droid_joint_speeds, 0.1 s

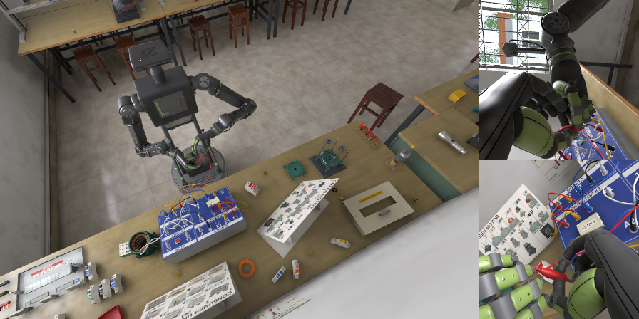R joints 6 12 -30 131 12 -55 92, 429 32 987, 26 94 -24, 95 -30 -12, 0, tips 17 36 106, 20 56 108, 6 45 63, -10 43 56, -22 42 51. L joints 37 46 -33 128 92 -54 -73, 397 44 1021, 57 -51 -65, 46 85 -26, 25, tips 15 -27 124, 21 -67 125, 4 -67 125, -12 -67 122, -28 -69 109. Torso joints 412. Base. Camera 1087 5 2018, -48 18 -86, 42 90 -4

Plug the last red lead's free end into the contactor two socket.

[0.00, 0.00, 0.00, 0.00, 0.00, 0.00, 0.00, 1.00, 0.000, 0.000, 0.000, 0.000, 0.000, 0.000, 0.000, 0.000, 0.000, 0.000, 0.000, 0.000, 0.000, 0.000, 0.000, 0.06, -0.17, -0.10, -0.23, -0.07, 0.00, -0.10, 0.74, 0.000, 0.000, 0.000, 0.000, 0.000, 0.000, 0.000, 0.000, 0.000, 0.000, 0.000, 0.000, 0.000, 0.000, 0.000, 0.000, 0.000, 0.000, 0.00]
